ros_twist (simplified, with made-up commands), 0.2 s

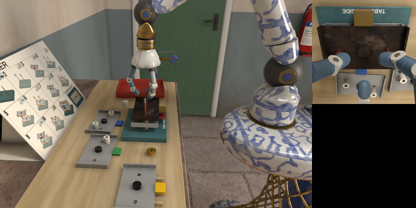R 497 0 151, 0 0 -100, 49 87 0, 43, tips 0 -29 147, 26 15 147, -25 15 147. Base. Camera 440 758 487, 3 -89 -45, -100 -4 2

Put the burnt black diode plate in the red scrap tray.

twist: {linear: {x: 0.002, y: 0.002, z: -0.160}, angular: {x: 0.00, y: 0.00, z: 0.00}}
gripper: {position: 0.034}
thumb: {thumb_x: 0.000, thumb_y: 0.013, thumb_z: 0.000}
index: {index_x: -0.007, index_y: -0.004, index_z: 0.000}
middle: {middle_x: 0.011, middle_y: -0.007, middle_z: 0.000}
cmd_vel: {linear: {x: 0.000, y: 0.000}, angular: {z: 0.00}}
